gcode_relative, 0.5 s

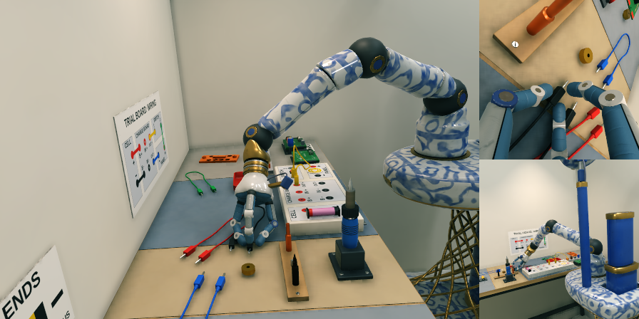R 638 369 820, 13 70 -71, 91 21 37, 22, tips 0 -18 146, 17 10 147, -17 10 146. Base. Camera 617 1077 1234, 4 -95 -31, -100 -2 -8

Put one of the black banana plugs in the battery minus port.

G91 G1 X1.1 Y0.0 Z0.1 A0.0 B0.0 C0.0 S24.5
M100 (thumb) 0.0 -1.1 -0.4
